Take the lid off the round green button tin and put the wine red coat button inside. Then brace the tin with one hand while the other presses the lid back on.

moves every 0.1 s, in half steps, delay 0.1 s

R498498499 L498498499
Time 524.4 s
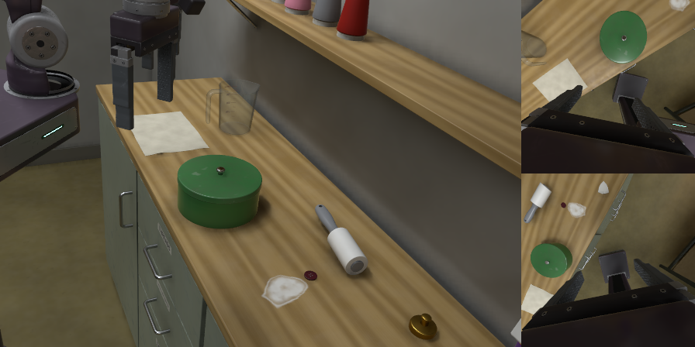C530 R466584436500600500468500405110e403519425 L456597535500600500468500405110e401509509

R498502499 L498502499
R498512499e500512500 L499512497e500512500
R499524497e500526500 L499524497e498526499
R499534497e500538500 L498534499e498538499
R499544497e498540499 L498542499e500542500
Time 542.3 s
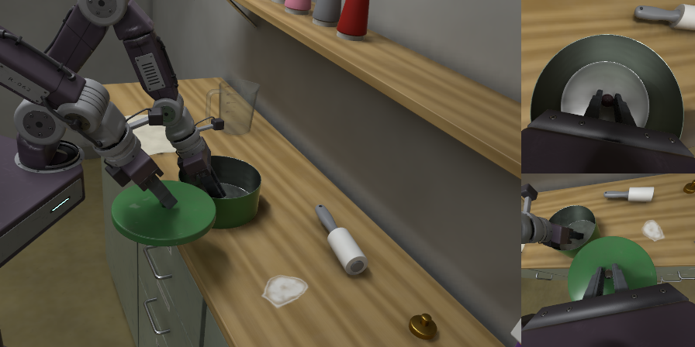C530 R472641462544583535561500421020e387554424 L497674516550587504508500400026e432560510

hold
L498498499500498500534
hold
hold
hold
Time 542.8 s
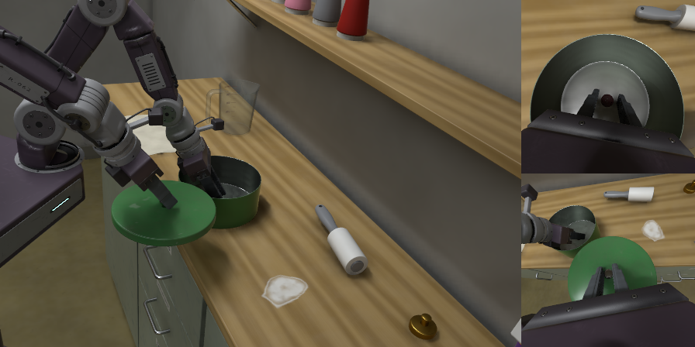C530 R472641462544583535561500421020e387554424 L497675516550587504509500400055e432560510

L498494499
L492478498
L483454498
L475426496
L468408497500502500500
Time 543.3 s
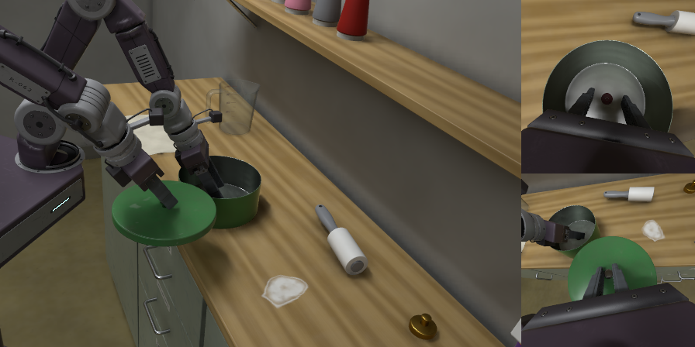C530 R472641462544583535561501421020e387554424 L495668516550587504509500400060e427557510

L459406506500508500500
R497498501 L455416514500514500500
R505498516 L459446524498522499500
R516498535 L464476531499528497500
R524498555 L468492538499532497500
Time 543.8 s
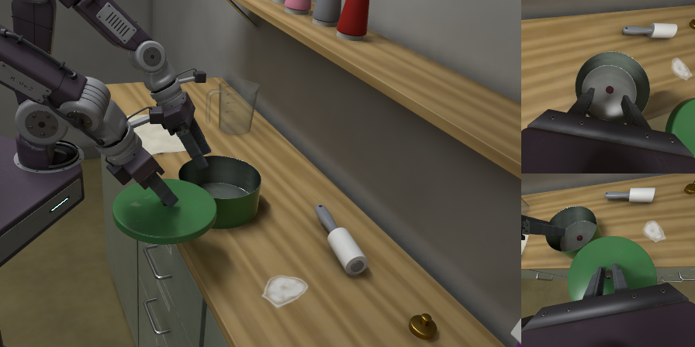C530 R473641464544583535561500421020e388555424 L484648520551586497496499400060e401552508

R533498577 L466496541499534497500
R539498593 L464498545498536495500
R540496598 L462500546498536495500
R539496597 L460506545500536496500
R540496596 L463516539502536496500
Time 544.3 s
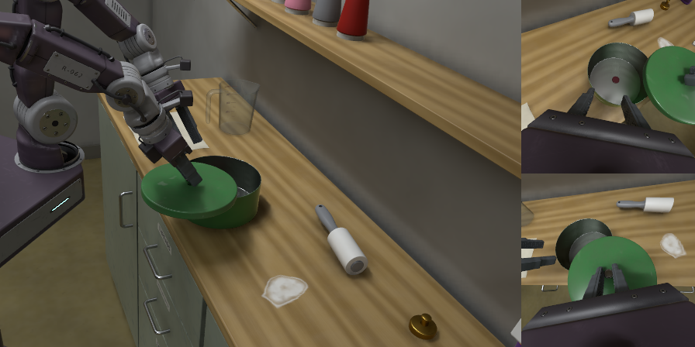C530 R483641486544583534561500421020e399560434 L475647531551583479464499407060e402552510

R540498596 L470540530501536498500
R541498597 L483570516499532497500
R539502588 L496584503499526497500
R531510571 L507574490500518500500
R521516548 L513550482502510501500
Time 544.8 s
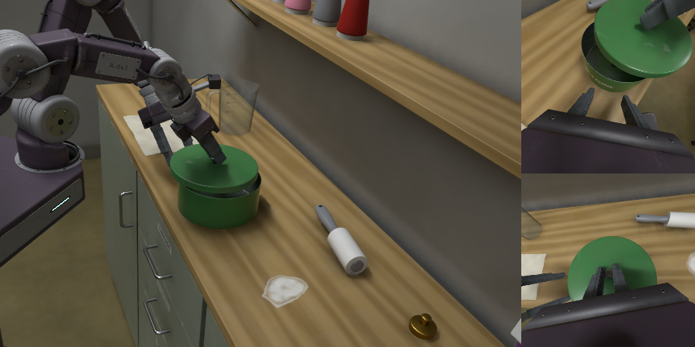C530 R493642511544583534561500421020e411575449 L471663536545582464439499421060e414556527

R511518523 L515526479503504499500
R503516508501500498500 L513510482
R499510502 L511502487
R498504499 L505500494500500500500
hold
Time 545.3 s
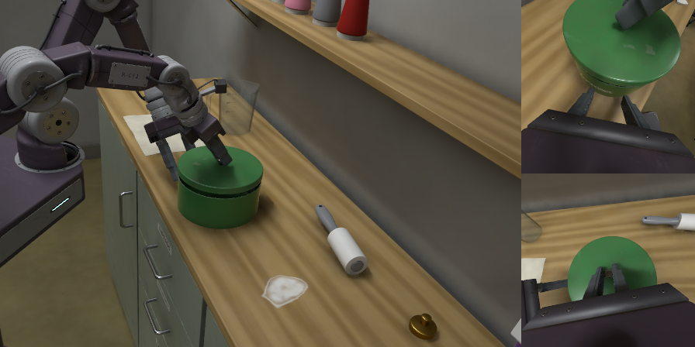C530 R496646517544583534561500421020e415582455 L474669532544582464436500423060e421559531

hold
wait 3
L501498498
R497498496
L499498497
hold
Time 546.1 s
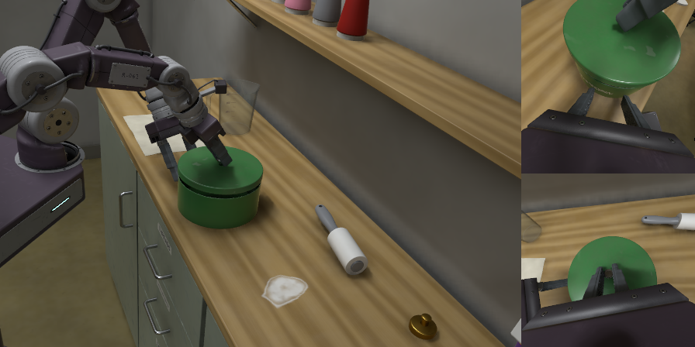C530 R496646517544583534561500421020e415582454 L475669532544582463436500423060e421560531

hold
R498506499
R498512499
R499514497
R499514497 L499498497
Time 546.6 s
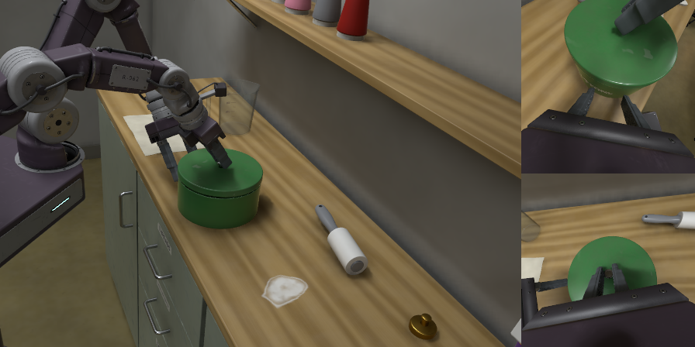C530 R496648517544583534561500421020e415583455 L475669532544582463436500423060e421560531

R499510497 L500498496
R496508498 L504498493
R496506498 L505500494
R498504499 L504500496
R498504499 L504498496
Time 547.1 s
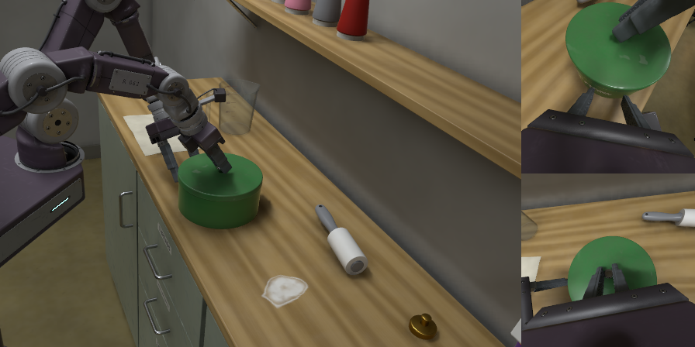C530 R496651516545583534561499421020e416583455 L475669531544582463436500423060e421560531

R496506498
R496508500 L502498496
R496510500
R494512499
R494512499
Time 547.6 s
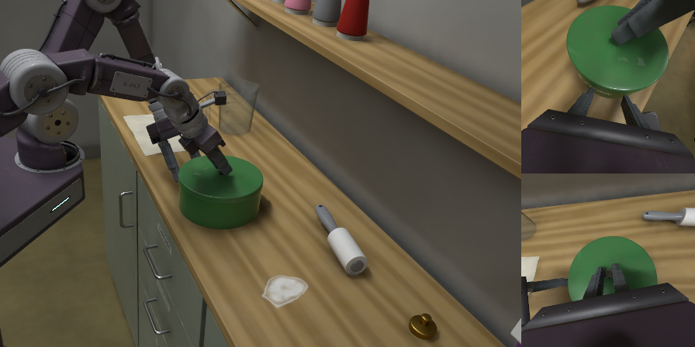C530 R497652516545582534561500421020e416584455 L476669531544582464436500423060e421559531

R494512499
hold
R493508501 L501500498
R493504501
R493502501
hold
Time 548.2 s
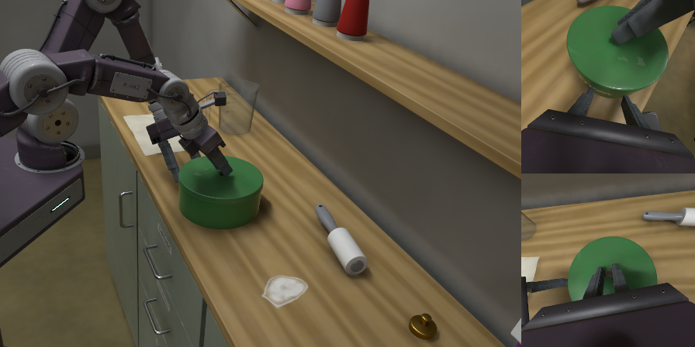C530 R497653516545582534561500421020e416584455 L476669531544582463436500423060e421560531

hold
R493502501499500502530 L497498501
R493500501 L494498504
L491498504
R496494498 L488496505
R497476496 L484486510
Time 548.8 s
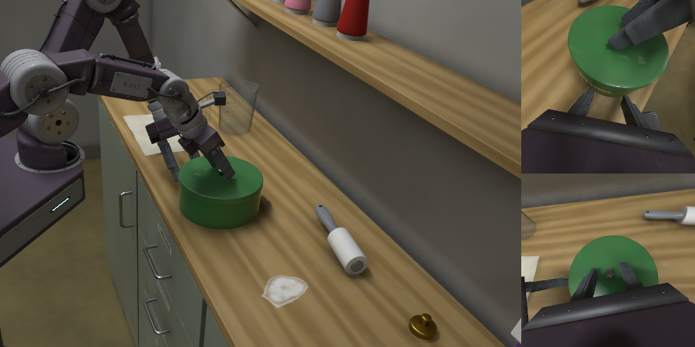C530 R496653517545583534561500421050e416584455 L475669532544582463436500423060e421560531

R498456495 L479472514
R493436492 L476454517
R487426489 L474442516500502500500
R484430488 L478442513
R486440488 L483450512
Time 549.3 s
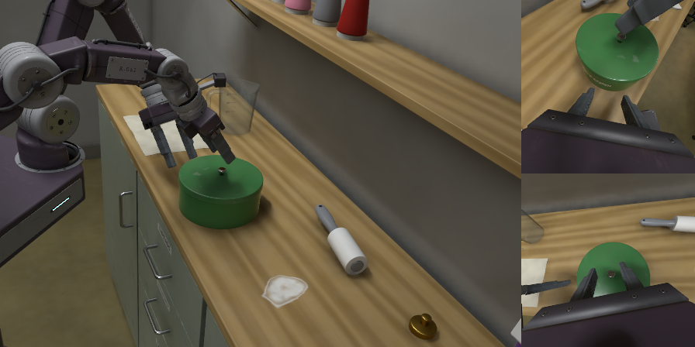C530 R495640515545583534561500421050e414580453 L470660536544582463436500423060e414556528

R488458492 L490464506
R492472494 L494476504
R497484496 L497488501
hold
hold
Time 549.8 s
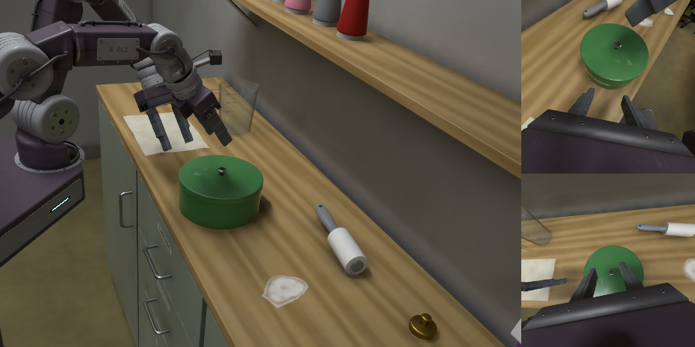C530 R493630514545583534561500421050e412577452 L467652538544582463436500424060e410554523

hold
hold
hold
hold
hold
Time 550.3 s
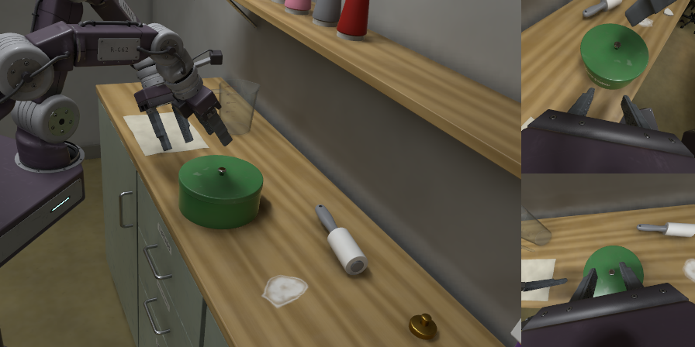C530 R493630514544583534561500421050e412577452 L467652538544582463435500424060e410554523

hold
hold
hold
hold
hold
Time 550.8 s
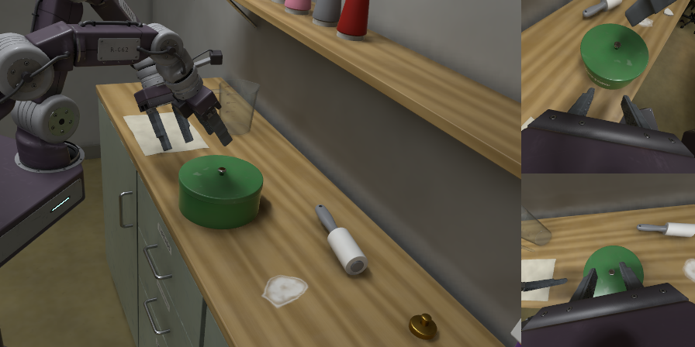C530 R493630514544583534561500421050e412577452 L467652538544582463435500424060e410554523

done
